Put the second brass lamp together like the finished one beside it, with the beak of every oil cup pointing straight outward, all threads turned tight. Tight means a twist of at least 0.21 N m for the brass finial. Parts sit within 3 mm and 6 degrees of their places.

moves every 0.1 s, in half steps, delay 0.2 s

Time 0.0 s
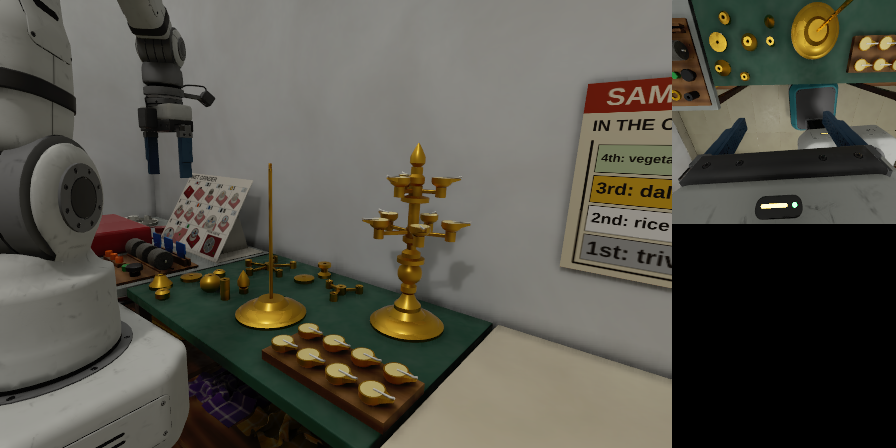C511 R420514428500600501579500439110e426414345

hold
R500506500
R500518500e500518500
R500536500e500536500
R500548500e500546500
R500552500e499544503
R500548500e499544503
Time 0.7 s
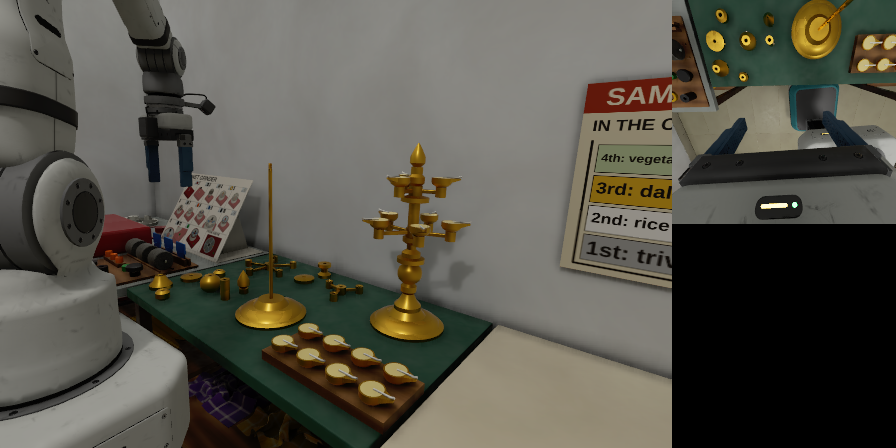C511 R420520428500600500579500439110e426417345

R500538500e501542497
R500522500e500536493
hold
hold
hold
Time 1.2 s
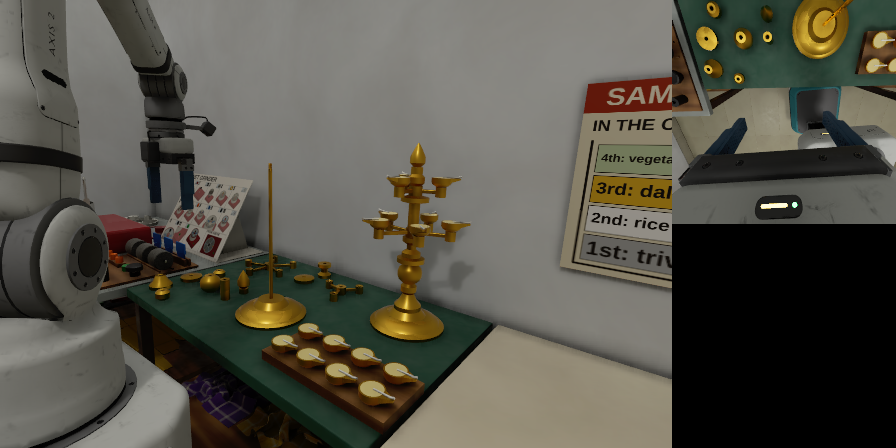C511 R420530428500600501579500439110e426428345

hold
hold
R491512512505502497500
R482526528509504492500
R471542549513506487500
R465552562517506485464
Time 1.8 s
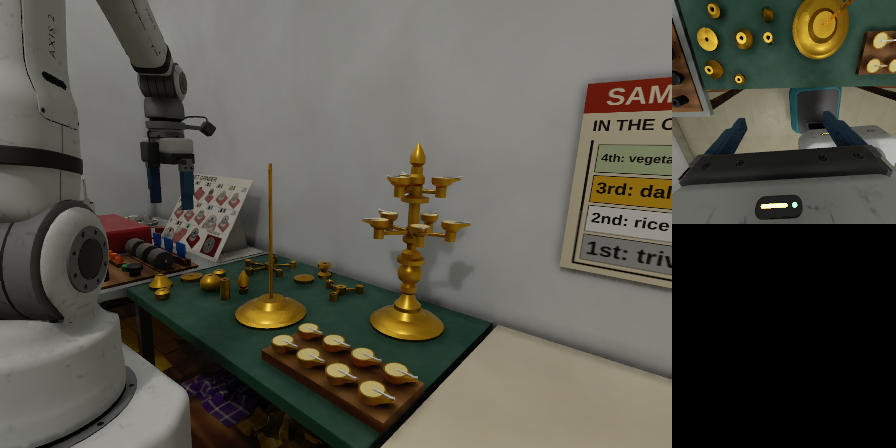C511 R419530429501600502579500439110e426429346

R458562569520508483500
R452566575523508481500
R452568577525508480500
R453568579523508481500
R453566576523510481500
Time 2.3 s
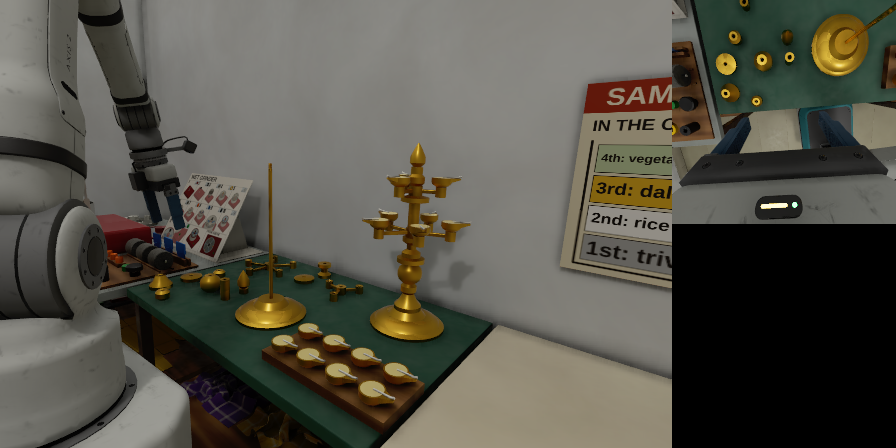C511 R410544444516597516575499434094e419433362

R452566577522510479500
R452566577522508479500
R453566576522508479500
R458560569521508480500
R463552561517506482500
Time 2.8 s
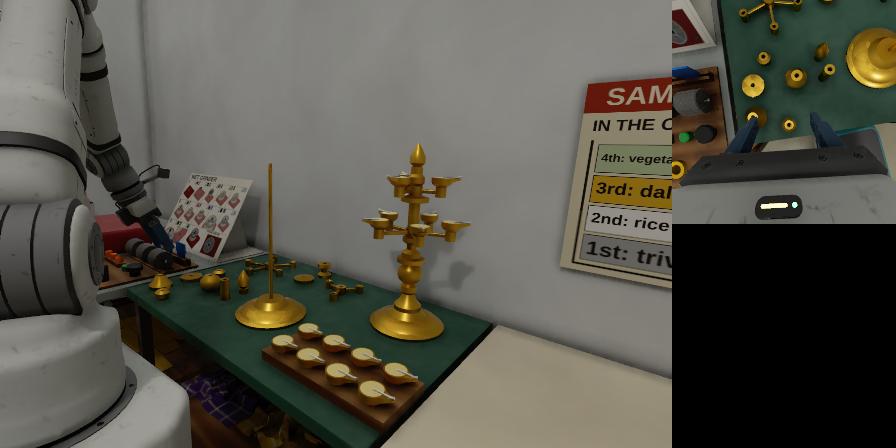C511 R398562464535588532569499428074e404446384

R475540546513504487500
R482526532511502491500
R491512515506502494500
hold
hold
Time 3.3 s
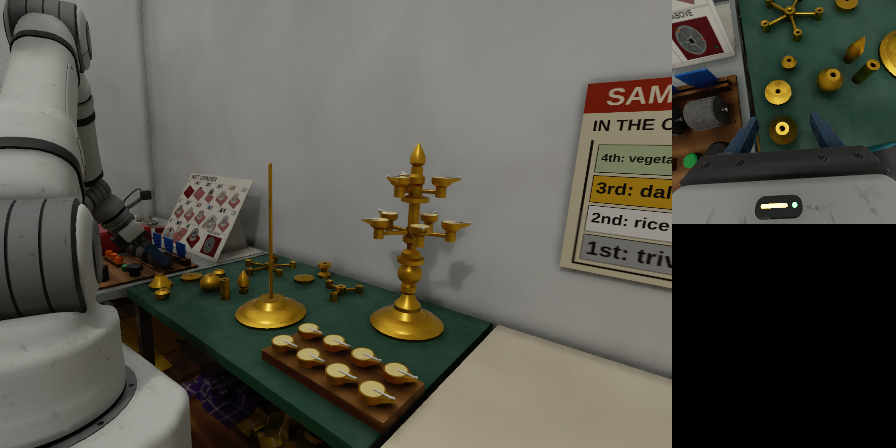C511 R389574478548577541565500424074e391461397

hold
hold
R503514501
R504530502
R504546502
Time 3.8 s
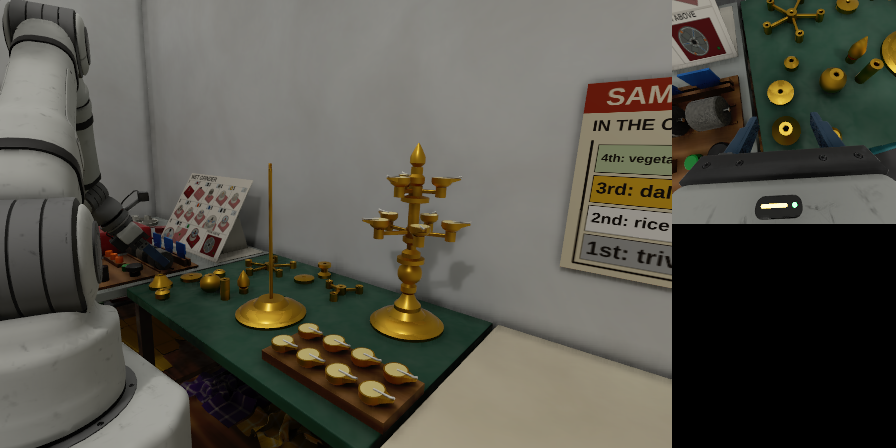C511 R389574479549577541565500424074e390462398

R503552501
R500550500
R500542500
R499532498
R500522500
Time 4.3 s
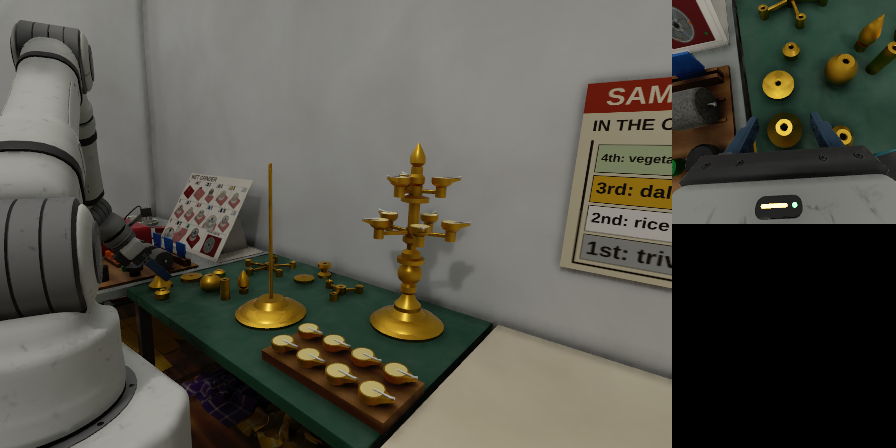C511 R389585479549577541565500424074e388469403

R500512500
hold
hold
R500498500501500502471
hold
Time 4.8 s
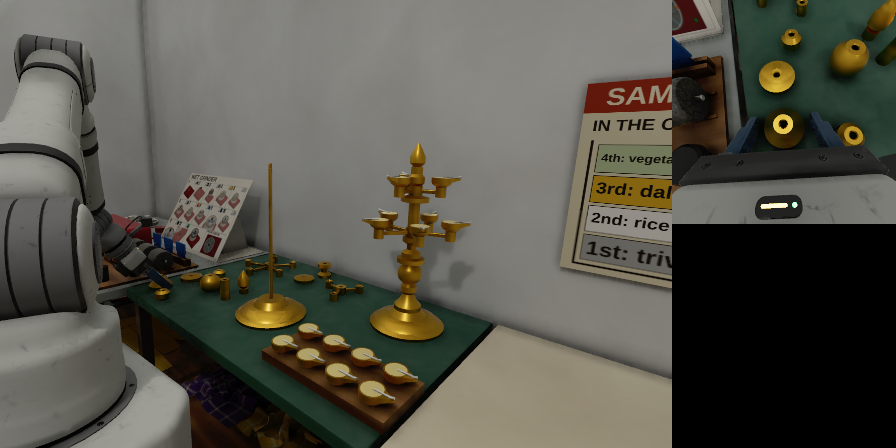C511 R389590479549577541565500424074e387472405

hold
hold
hold
hold
hold
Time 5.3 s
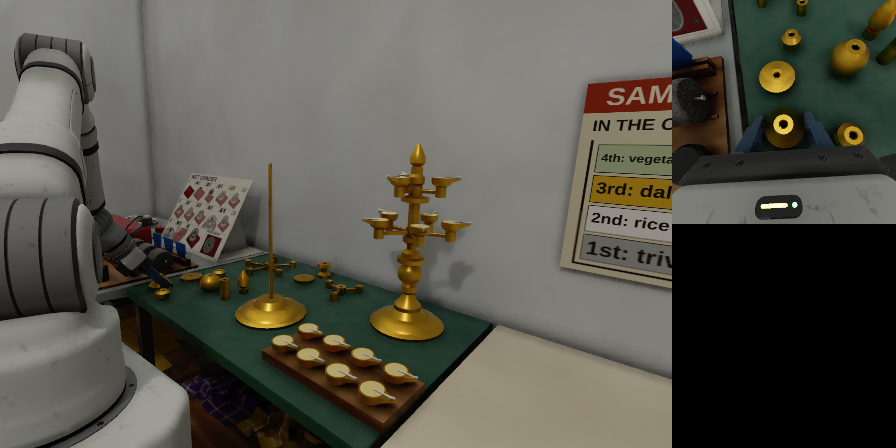C511 R389590479549577542565500424057e387472405

hold
R502482499
R507460496500502500500
R518434491
R533418484500504500500
R550410478499506498500
R561408474499506498500
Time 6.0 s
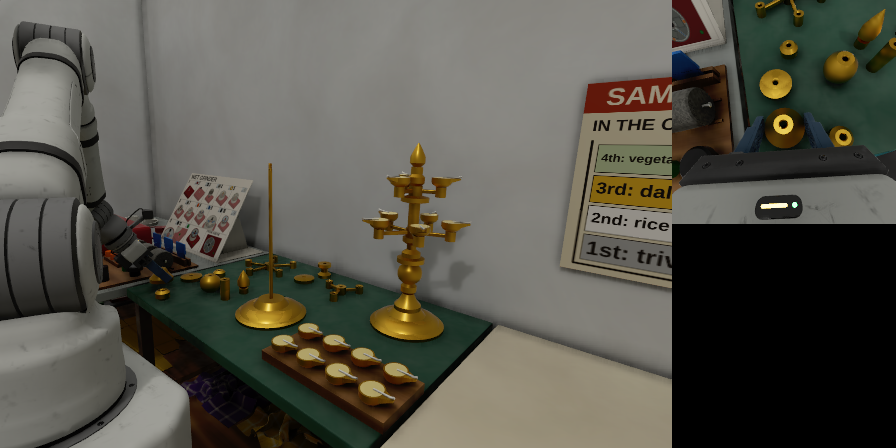C511 R391584478549577541564501423057e389467402

R566412470502506499500
R568414469502508499500
R570414468500508500500
R571414470500508500500
R571414467500508500500
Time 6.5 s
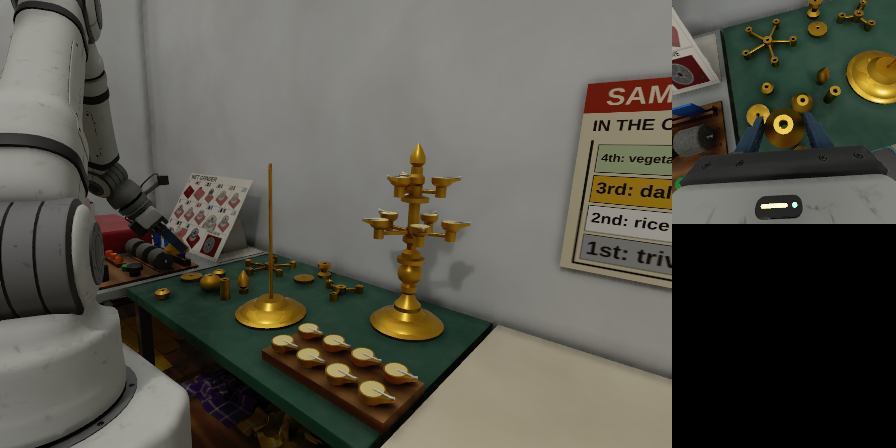C511 R406561472551577539560501420057e402450389

R570416468499508498500
R570418468499508498500
R573418469502506499500
R573418469502506499500
R571416467500508500500
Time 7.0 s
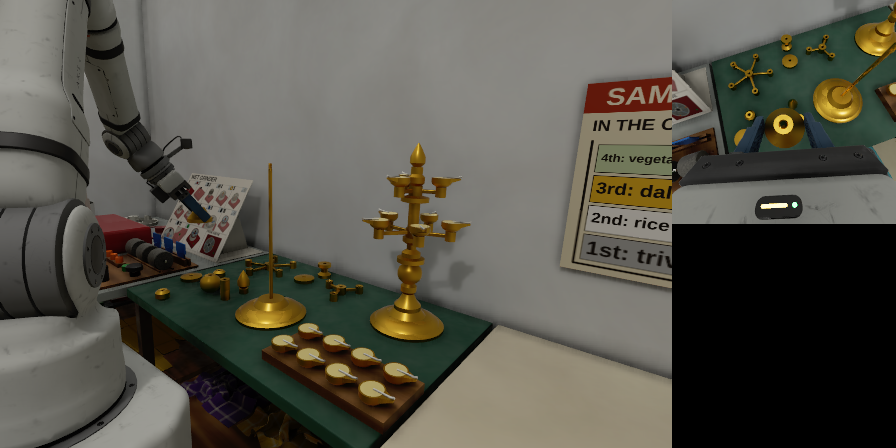C511 R425540463554577535554500416057e414437373

R571418470499508498500
R573418469501508497500
R573418466502508499500
R575420465500508500500
R577426464500508500500
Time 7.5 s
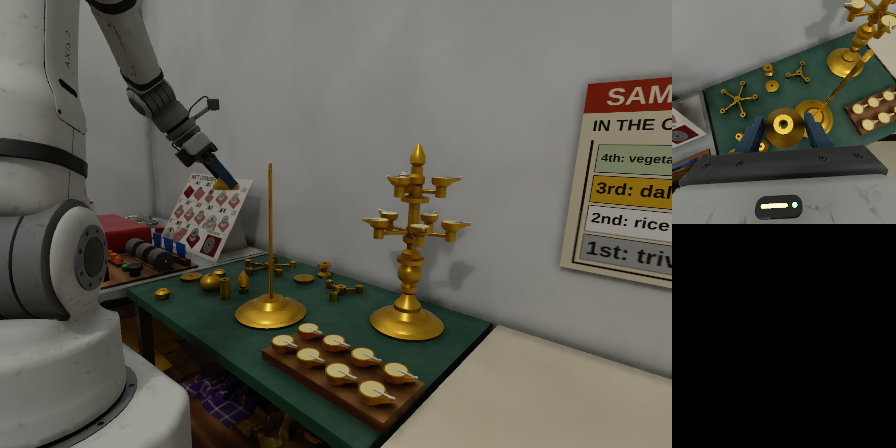C511 R444519455556577532549500413057e423431355

R577436464500508500500
R569450464500506500500
R560466467500506500500
R542484476
R525498487
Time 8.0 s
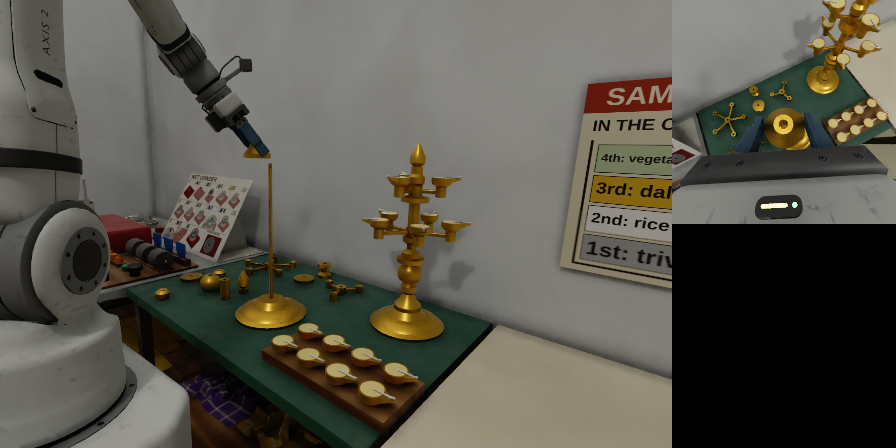C511 R464502446557577528543501410057e427428341

R510502494499502498500
hold
hold
hold
R500498500
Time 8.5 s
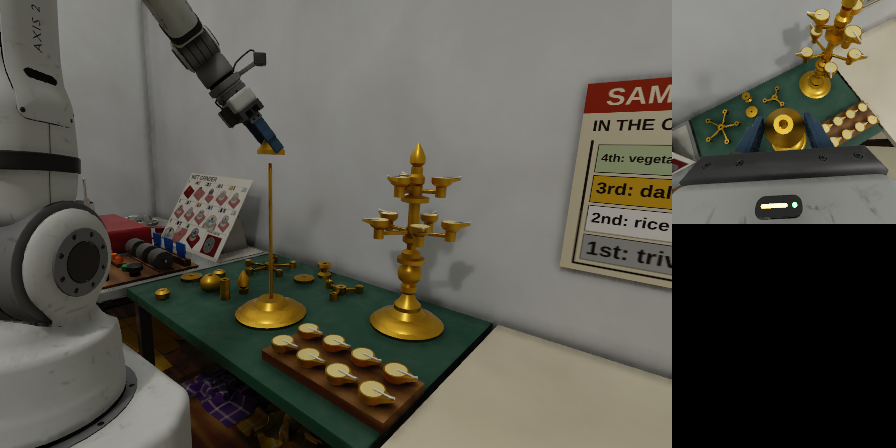C511 R470501442558577526541500409057e428428338

R499502498
R501506497502498499500
R500508496
R500508496
R499508498
R498508501
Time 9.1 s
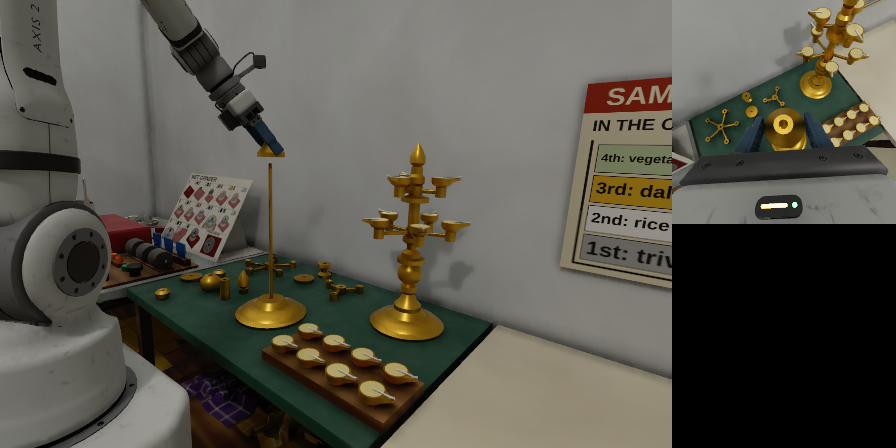C511 R470502442558577527542500409057e428428338

R500510500
R499510498
R499508498
R499508498
R500508500
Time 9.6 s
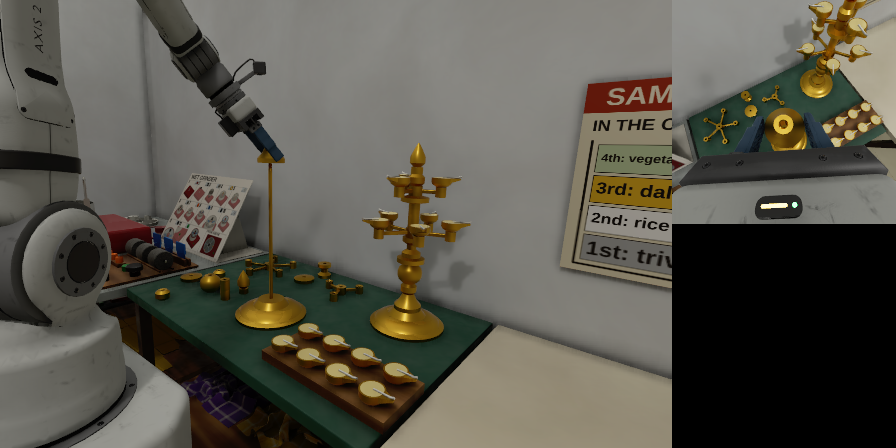C511 R470505442558577527542500409057e428428339

R501510502
hold
R502500499
hold
hold
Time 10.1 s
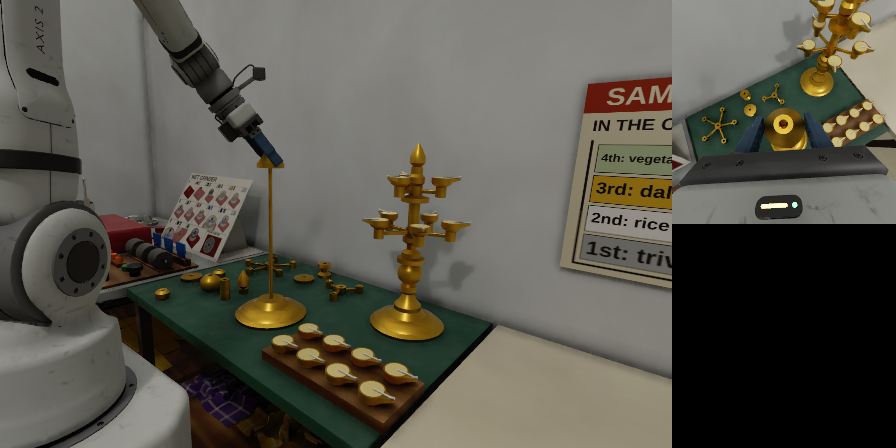C511 R470507442558577527542500409057e428428340

R502514499
R502536499
R500560500
R500576500
R500592500
R499600498
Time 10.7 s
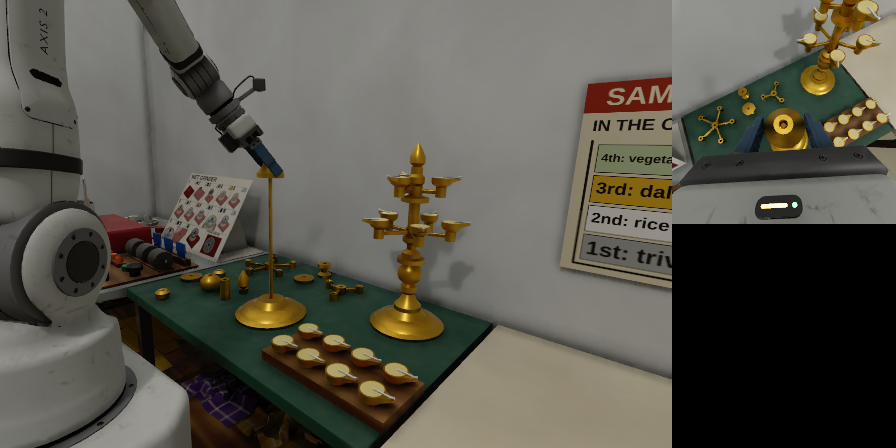C511 R470514442558576527542500409057e428429343

R499604498
R499602498
R500602500
R500602500
R499602498
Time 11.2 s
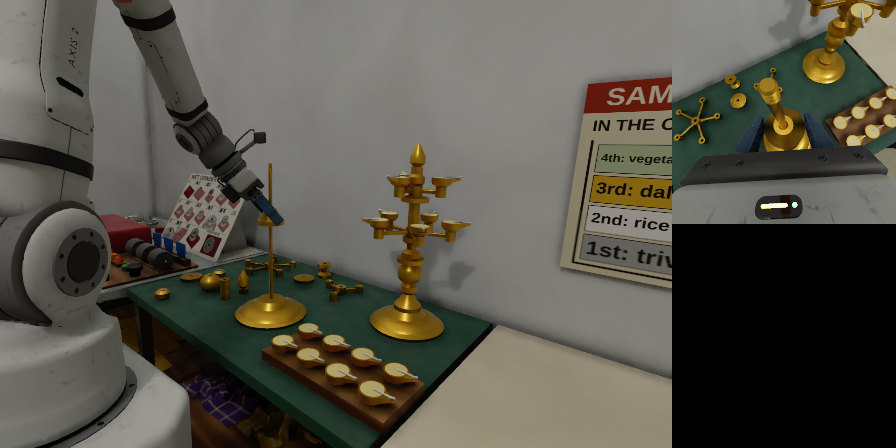C511 R470541442559576527542500409057e429432359

R499602498
R499596498
R500586500
R499566498
R499548498
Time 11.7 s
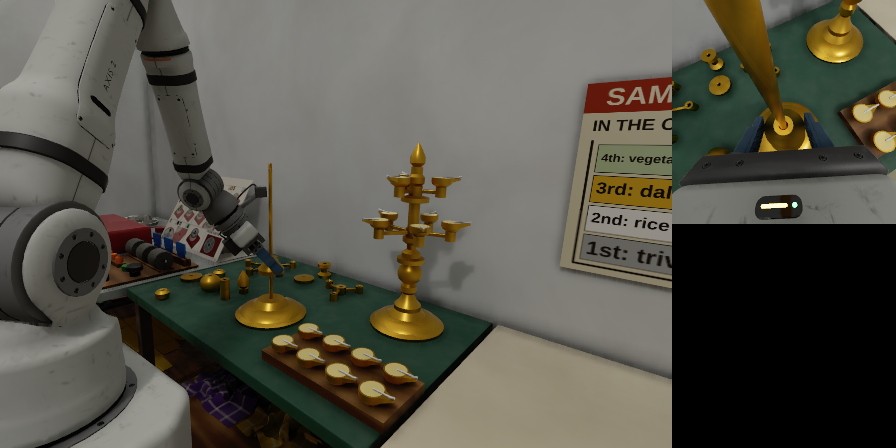C511 R470568442558576527542500409057e431441382

R499530498
R499520498
hold
R500502500500500500516
hold
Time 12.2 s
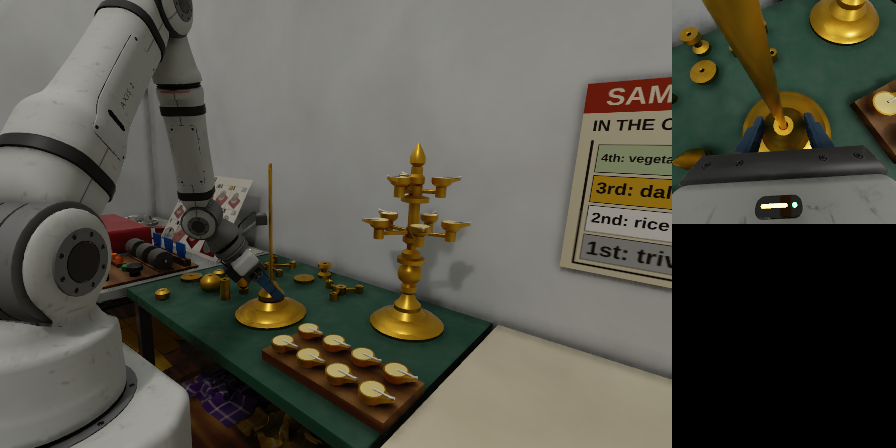C511 R470581442558577527542500409057e432449393

hold
hold
hold
hold
R488486496
R472472494
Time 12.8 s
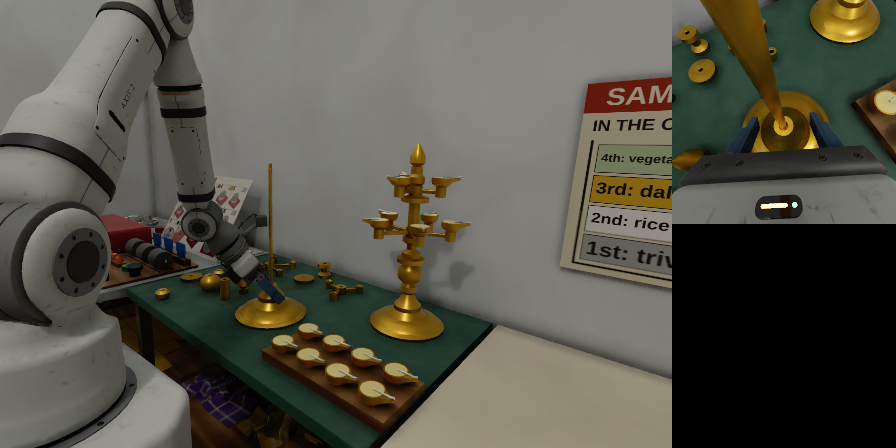C511 R470581442558577527542500409073e432449394

R457462499501502497500
R447464509499504498478
R440472533
R437480554500502500500
R436492575
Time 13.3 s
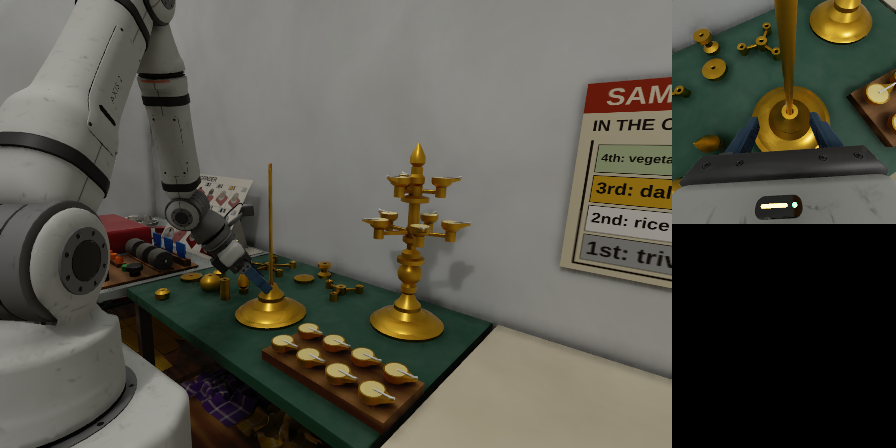C511 R462574442559576527541500409069e427445389

R436498587
R439500592
R441500594
R442502593500502500500
R442504593
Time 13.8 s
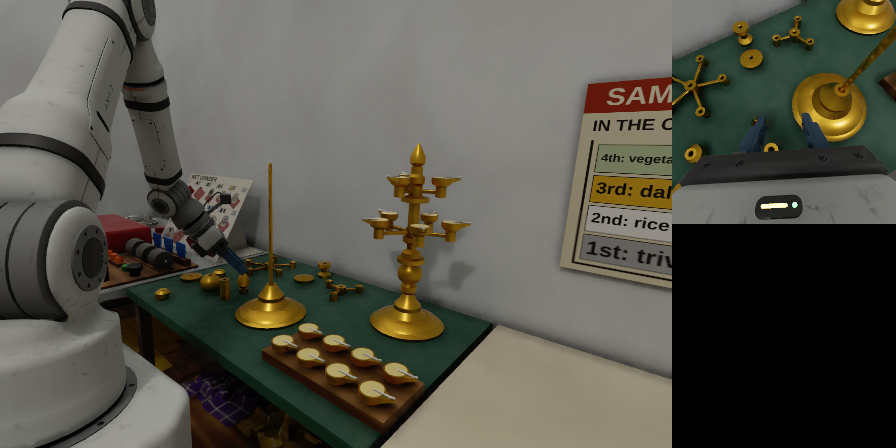C511 R446572461560576526540500408051e417450395

R442504593
R442504593501500502500
R447504585
R454502574
R467502553
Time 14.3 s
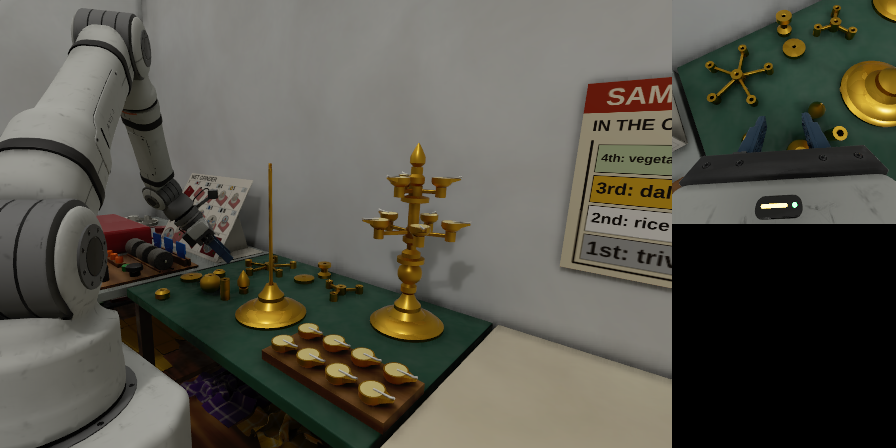C511 R431573486560576524538499408051e409463406

R478500537
R488500519
hold
R500500500
hold
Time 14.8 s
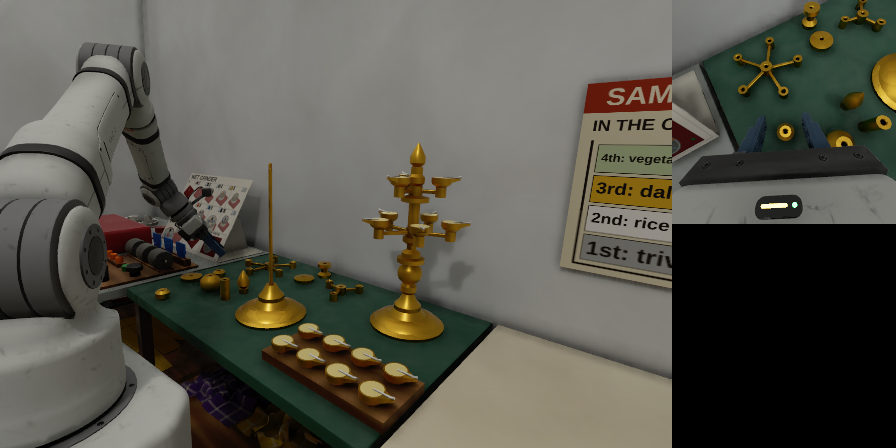C511 R422573499560576525538500408051e405472412

R500502500
R499512498
R499528498
R499546498
R500554500
R500550500
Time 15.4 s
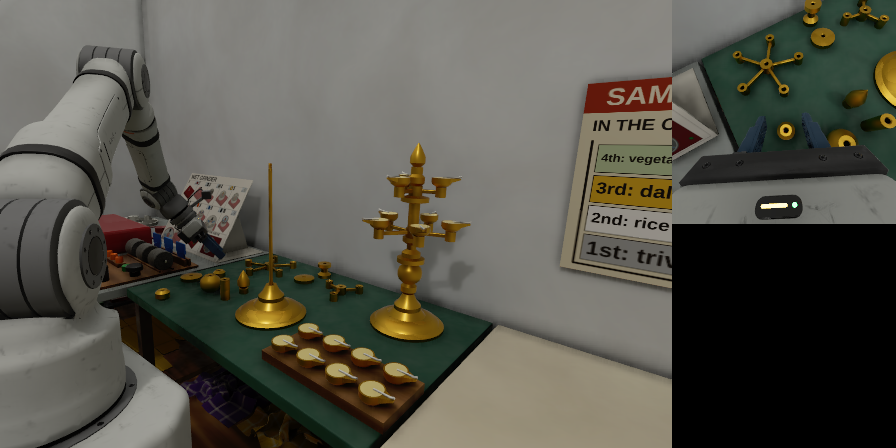C511 R422576498560576525539500408051e405474413

R500542500
R500532500
R500522500
R500512500
hold
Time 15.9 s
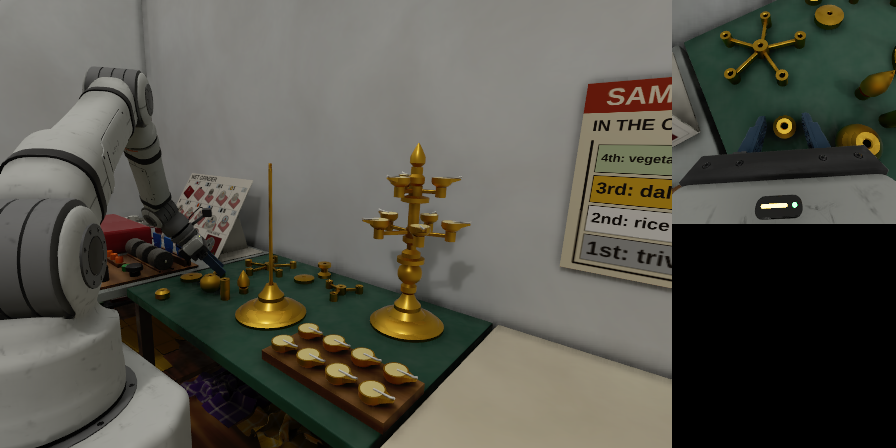C511 R422588498560576525538500408051e404481417

hold
R500498500500502500470
hold
R500500500500500500500
hold
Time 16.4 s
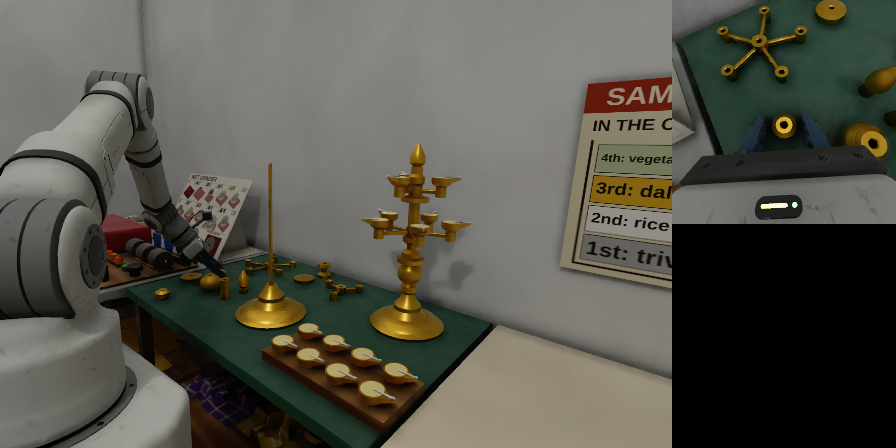C511 R422589498560576525538500408050e404482418

hold
hold
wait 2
R501480497
R504458495
R512432485
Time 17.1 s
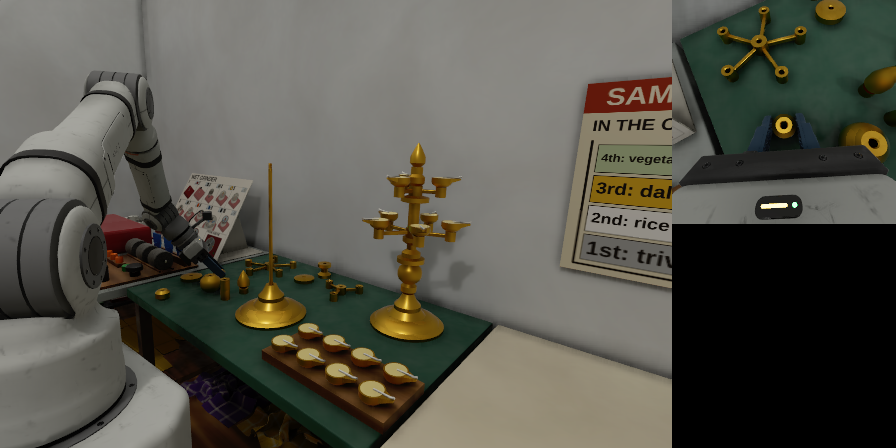C511 R422589498560576525538500408033e404482418

R521418473
R530408460
R536406452500500500500
R543408447
R544410446
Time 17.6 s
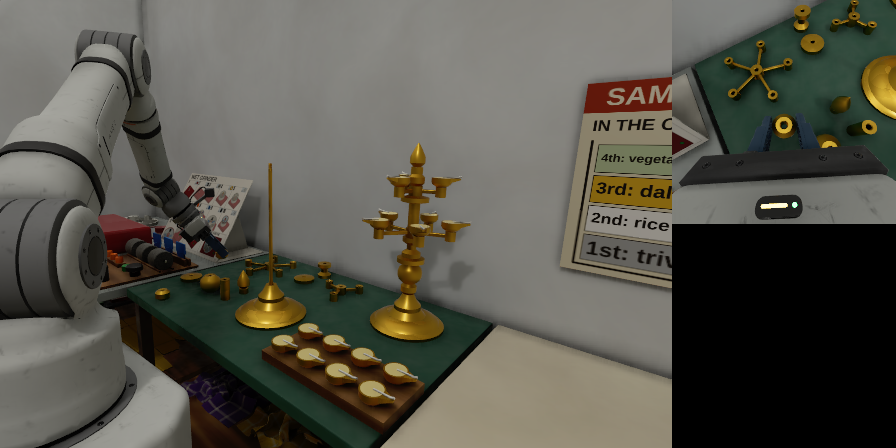C511 R427570492559576525538500408033e407468410

R543410445500500500500
R543410445
R545412444
R545414444499498498500
R545412444
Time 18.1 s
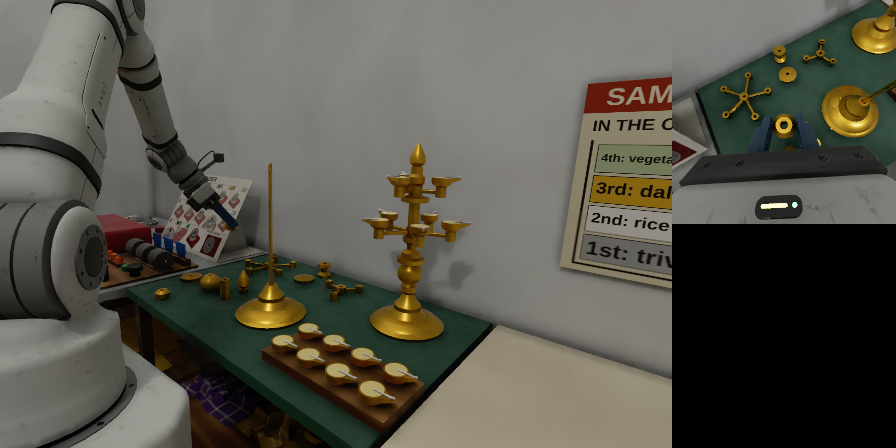C511 R439547478559577526539501408033e416448391

R546412441
R546414441
R547414443500500500500
R547414443
R547416443
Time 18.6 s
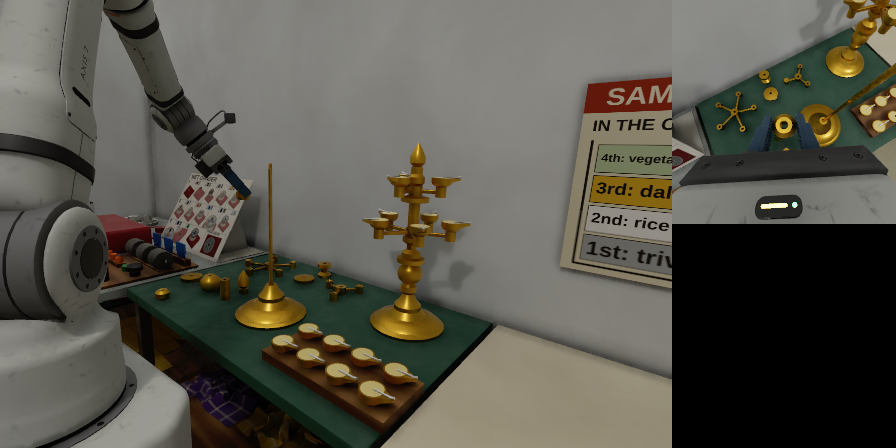C511 R451525463559576526540500408033e423435369

R551422442499498498500
R554428443
R552442447
R544460456500500500500
R531482471
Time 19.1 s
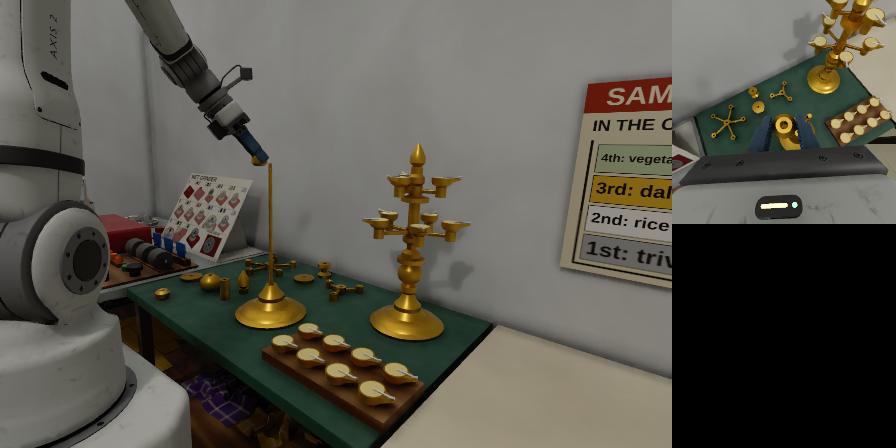C511 R464505447559576527541500409033e427429346

R520498483
R509504492
hold
hold
hold
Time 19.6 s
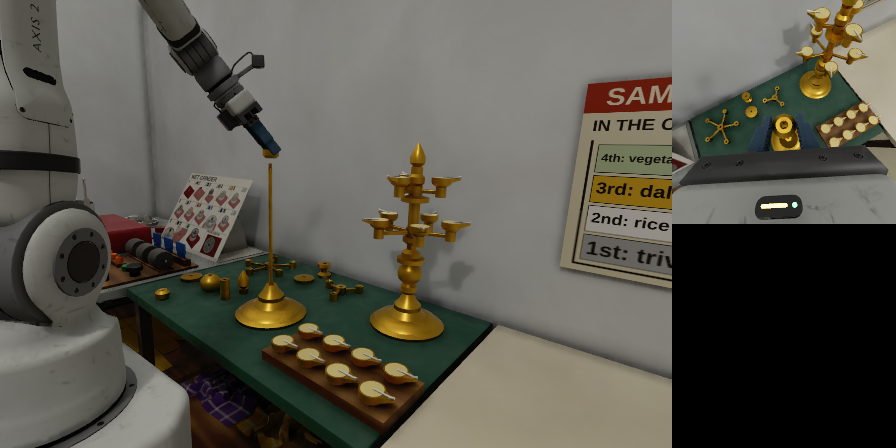C511 R470502442559576527541500409033e428428338

R498500501
R497506499
R499510498
R500510500
R500510500
R500510500
R499510498
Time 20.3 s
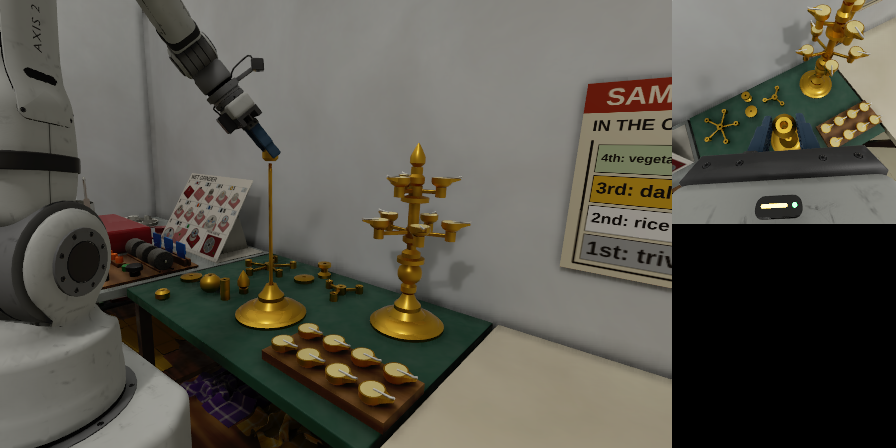C511 R470503442559576527541500409033e428428339

R499510498
R500508500
hold
hold
hold
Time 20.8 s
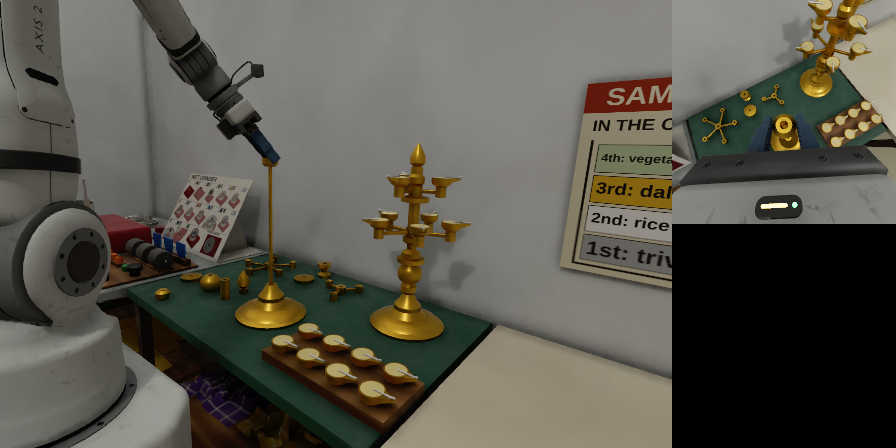C511 R470506442559576527541500409033e428428339

R500516500
R500538500
R500564500
R500580500
R500594500
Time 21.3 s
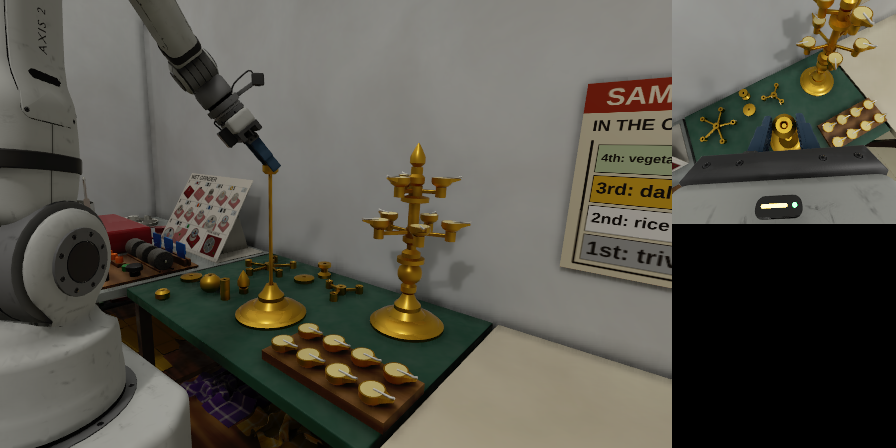C511 R470512442559576527541500409033e428428341

R500602500
R500608500
R500608500
R500606500
R499604498
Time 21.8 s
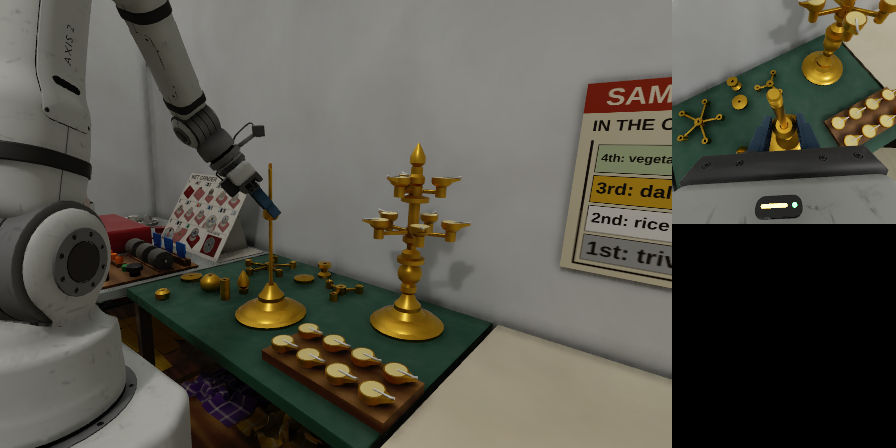C511 R470537442559576527541500409033e429431355

R499600498
R499594498
R499578498
R500558500
R500536500
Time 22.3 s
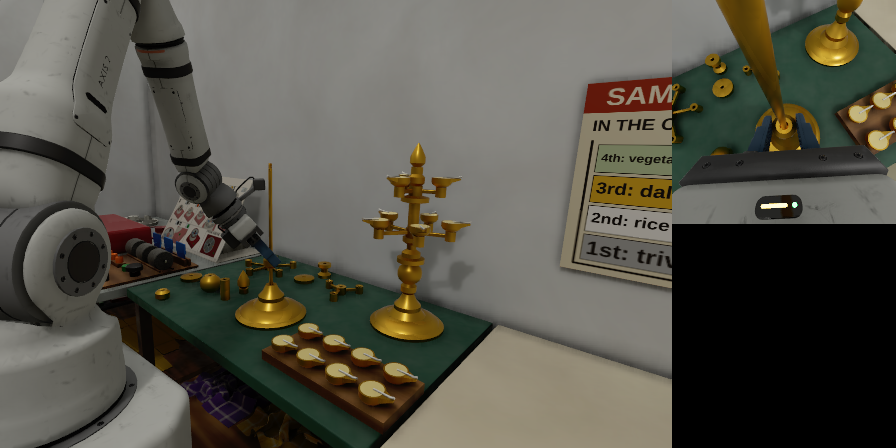C511 R470564442559576527542500409033e430438377

R500524500
hold
R499504498500500500515
R499498498
hold
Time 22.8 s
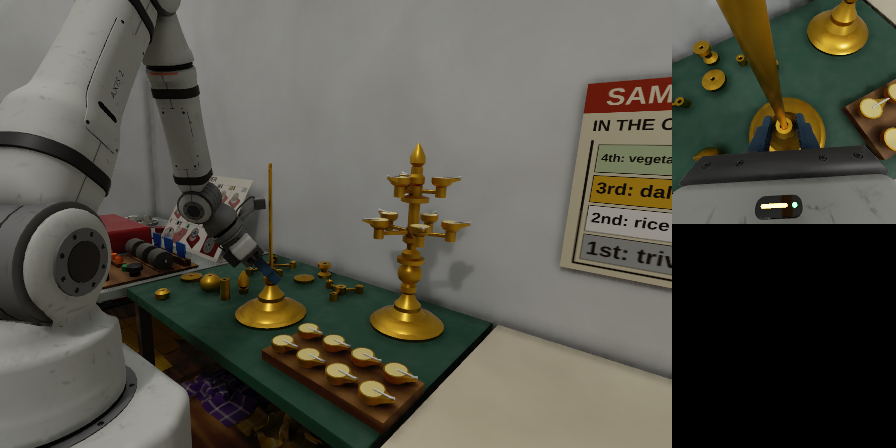C511 R470572442559576527542500409033e431444386

hold
hold
hold
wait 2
R488486496
R471476492
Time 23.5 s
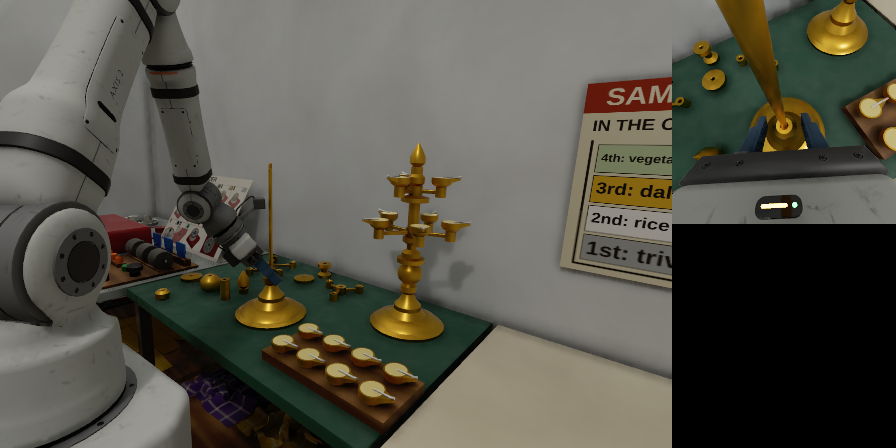C511 R470572442559576527542500409048e431443385

R454476494
R442486505500500500519
R432498531500498500500
R422506553
R417512568500498500500
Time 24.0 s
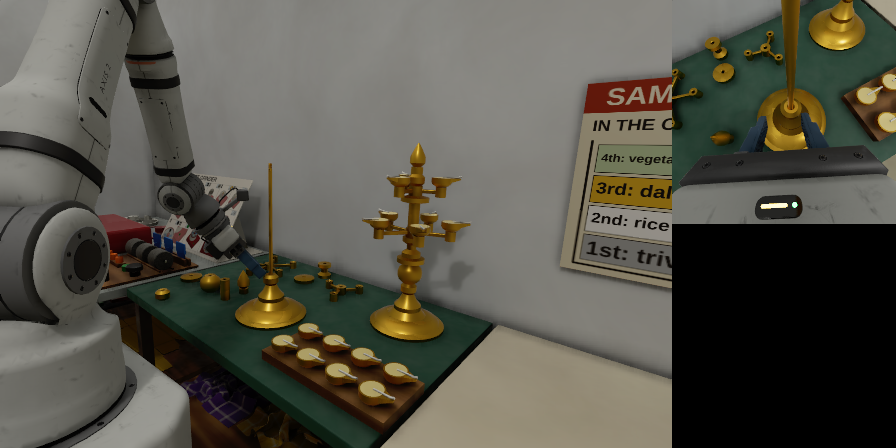C511 R459567442559576527542500409050e426441382

R417514575500498500500
R417516578500496500500
R418516580
R425514573500496500500
R434512565
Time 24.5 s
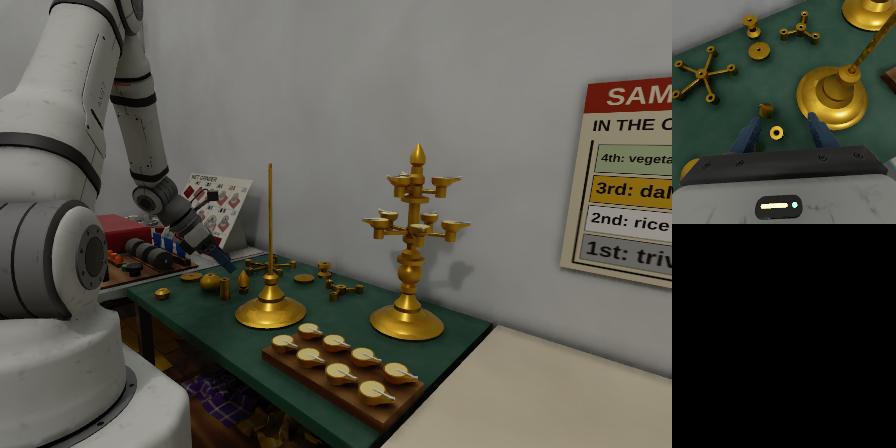C511 R438571460558576528544500410067e415448391

R450510548
R466506533501498502500
R485502517
hold
hold
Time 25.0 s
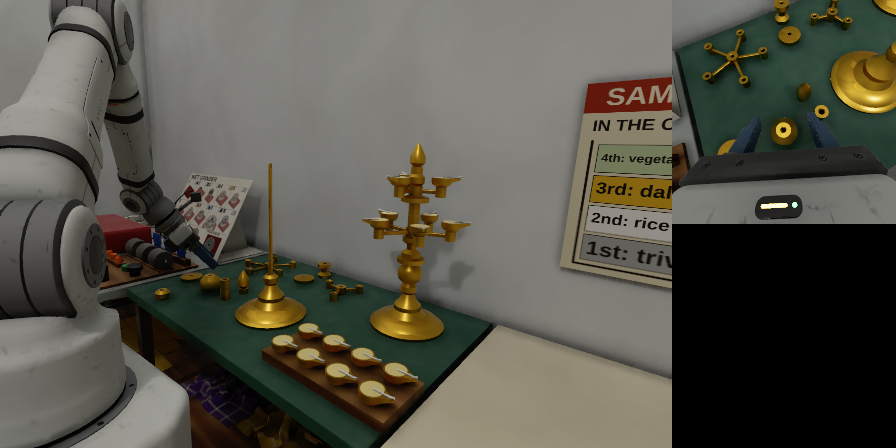C511 R424573474558576529545500411067e407457399

hold
hold
R498520501
R497540499
R499556498
R502558499
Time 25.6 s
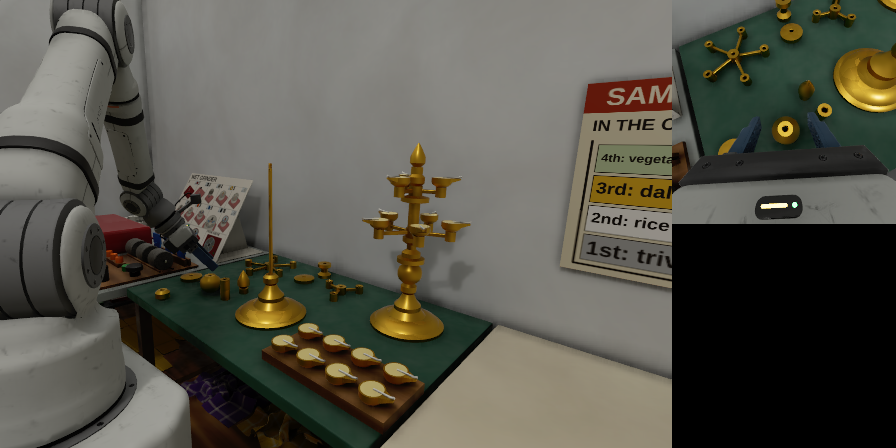C511 R424576474557576530545501411067e406458400

R500550500
R500536500
R499518498
hold
R500500500
